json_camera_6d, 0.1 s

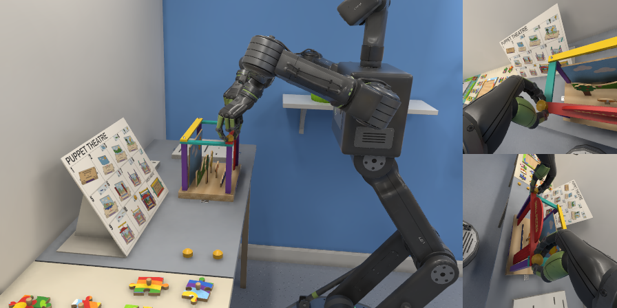R 26 -145 1618, -2 95 33, -51 27 -82, 19, tips 14 31 124, 24 63 125, 6 65 125, -10 40 59, -21 40 53. L -5 -57 1364, -3 94 33, 89 -12 44, 19, tips 16 -30 124, 23 -63 125, 6 -65 125, -10 -40 61, -21 -40 56. Base. Camera 1413, 2 -95 -32
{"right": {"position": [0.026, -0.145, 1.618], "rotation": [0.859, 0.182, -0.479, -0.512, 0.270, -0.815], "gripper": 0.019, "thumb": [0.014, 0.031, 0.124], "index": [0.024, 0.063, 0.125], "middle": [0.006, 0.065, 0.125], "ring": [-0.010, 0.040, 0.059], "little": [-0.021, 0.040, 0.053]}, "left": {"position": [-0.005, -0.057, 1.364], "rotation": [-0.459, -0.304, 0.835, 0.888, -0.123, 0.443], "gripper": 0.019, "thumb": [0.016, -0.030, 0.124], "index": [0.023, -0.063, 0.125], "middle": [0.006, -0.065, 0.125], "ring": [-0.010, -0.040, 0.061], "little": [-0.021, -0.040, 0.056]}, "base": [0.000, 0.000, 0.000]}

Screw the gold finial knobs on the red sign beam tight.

{"right": {"position": [0.025, -0.145, 1.617], "rotation": [0.613, 0.267, -0.743, -0.789, 0.179, -0.587], "gripper": 0.004, "thumb": [0.017, 0.045, 0.119], "index": [0.023, 0.057, 0.123], "middle": [0.006, 0.058, 0.122], "ring": [-0.010, 0.041, 0.057], "little": [-0.021, 0.040, 0.052]}, "left": {"position": [-0.005, -0.057, 1.362], "rotation": [-0.115, -0.330, 0.937, 0.993, -0.010, 0.118], "gripper": 0.003, "thumb": [0.015, -0.043, 0.120], "index": [0.022, -0.056, 0.123], "middle": [0.006, -0.059, 0.122], "ring": [-0.010, -0.040, 0.059], "little": [-0.021, -0.040, 0.054]}, "base": [0.000, 0.000, 0.000]}
